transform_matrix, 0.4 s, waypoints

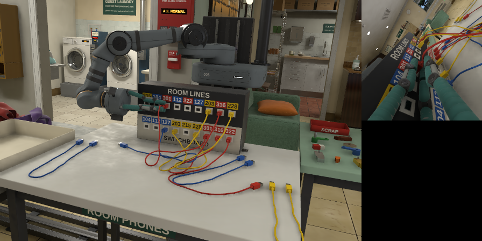R 406 -122 144, -7 100 -2, 98 7 -20, 16. Base. Camera 1434 292 396, -92 -30 -26, -32 94 5
matrix: 0.196 0.978 -0.072 0.406 0.035 0.066 0.997 -0.122 0.980 -0.198 -0.022 0.144; gripper: 0.016
base: 0.000 0.000 0.000

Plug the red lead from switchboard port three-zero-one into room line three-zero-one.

matrix: 0.201 0.976 -0.078 0.408 0.032 0.073 0.997 -0.122 0.979 -0.203 -0.016 0.146; gripper: 0.010
